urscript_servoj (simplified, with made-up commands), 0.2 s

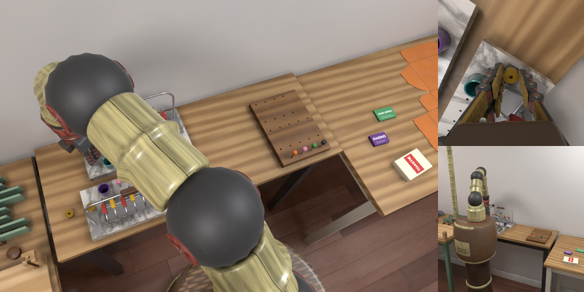R joints -30 42 35 70 -4 29 -98, 603 315 30, 6 -1 -100, 74 67 4, 25. Torso joints 412. Base. Camera 85 142 1005, 40 -22 -89, -30 -95 10
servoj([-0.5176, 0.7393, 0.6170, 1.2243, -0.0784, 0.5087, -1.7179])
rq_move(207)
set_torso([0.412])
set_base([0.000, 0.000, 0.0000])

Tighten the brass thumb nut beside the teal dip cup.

servoj([-0.5186, 0.7331, 0.6252, 1.2243, -0.0803, 0.5066, -1.4050])
rq_move(220)
set_base([0.000, 0.000, 0.0001])
